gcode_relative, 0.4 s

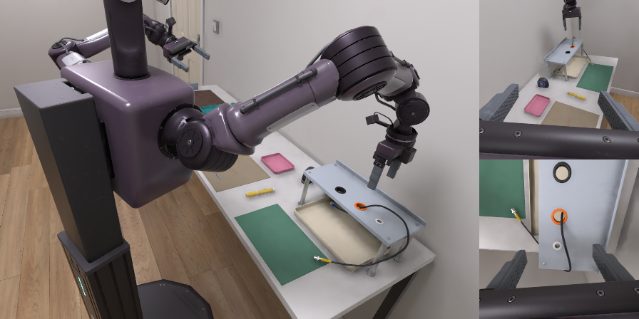R 492 -482 275, -1 -2 -100, 98 -20 0, 90. L 470 265 426, 16 -93 -33, -97 -9 -22, 110. Base. Camera -269 -582 719, 66 53 -54, 66 -75 8

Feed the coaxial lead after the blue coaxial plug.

T1 G91 G1 X-0.4 Y-47.1 Z-34.7 A14.0 B-2.7 C0.2 S32.0
T2 G91 G1 X0.0 Y-1.3 Z0.3
